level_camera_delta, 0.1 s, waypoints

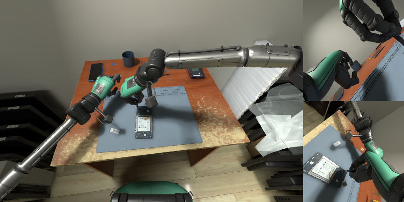R -64 415 310, 13 97 20, -99 13 1, 1, tips 13 35 124, 21 50 123, 4 52 123, -9 33 67, -19 34 62. L -160 434 427, 24 63 74, -37 76 -53, 11, tips 17 -29 106, 18 -65 108, 7 -44 74, -10 -40 66, -21 -39 60. Base. Head 0 44. Camera 1258, 0 80 60, 100 0 0

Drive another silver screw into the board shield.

R501500500500519500501t499503499i500499500m500498499r500499501l501500500 L500500501500500500501t500501500i500500500m500500500r500500500l499500499 B501500500 E500500
